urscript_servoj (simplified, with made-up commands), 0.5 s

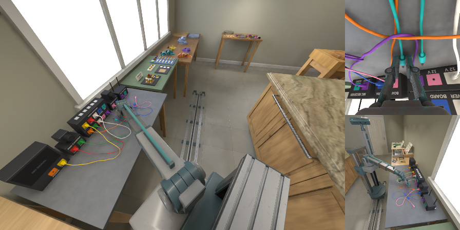R joints 12 83 120 120 10 -55 -20, 843 -132 25, 49 5 -87, -8 100 1, 14. Torso joints 655. Base. Camera 7 109 805, 45 -52 -73, -76 -65 0
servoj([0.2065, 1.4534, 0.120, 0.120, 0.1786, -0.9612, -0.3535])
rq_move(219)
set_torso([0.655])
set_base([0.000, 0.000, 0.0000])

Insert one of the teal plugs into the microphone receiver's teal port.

servoj([0.2925, 1.5405, 0.145, 0.145, 0.2578, -1.0858, -0.5316])
rq_move(255)
set_base([0.000, 0.000, -0.0003])
